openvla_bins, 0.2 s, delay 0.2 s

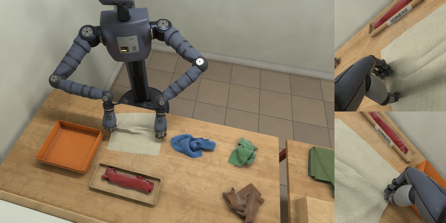R -327 106 1325, 1 53 85, 0 85 -53, 0, tips 14 39 125, 21 51 126, 4 50 125, -12 47 122, -28 49 109. L -56 131 1342, 1 54 84, 5 -84 54, 47, tips 15 -14 124, 21 -77 125, 4 -75 125, -12 -75 121, -28 -76 109. Base. Camera 1219, -1 -53 -85

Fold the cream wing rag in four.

128 128 128 128 128 128 0 128 128 128 128 128 128 128 128 128 128 128 128 128 128 128 128 128 128 128 128 128 91 129 127 128 128 130 128 128 130 128 128 131 128 128 131 128 128 128 128
